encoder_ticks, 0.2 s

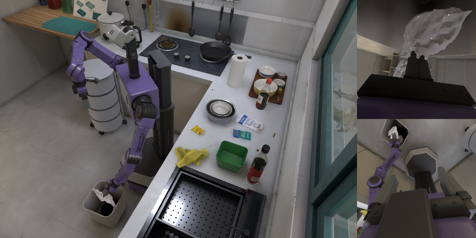R joints 138 18 78 103 102 104 -135, 358 12 984, 0 0 -100, 0 -100 0, 94. L joints 29 20 71 43 -55 43 -46, 447 217 290, 74 -3 -67, 4 100 0, 5. Torso joints 574. Base. Camera 336 1197 1899, -31 -64 -70, -91 42 2
3615,2258,2934,3216,3211,3231,511,94,2375,2270,2861,2533,1417,2541,1520,5,574,0,0,2048

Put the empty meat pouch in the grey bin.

3615,2258,2934,3216,3211,3231,511,94,2375,2270,2861,2532,1416,2540,1521,45,574,0,0,2048
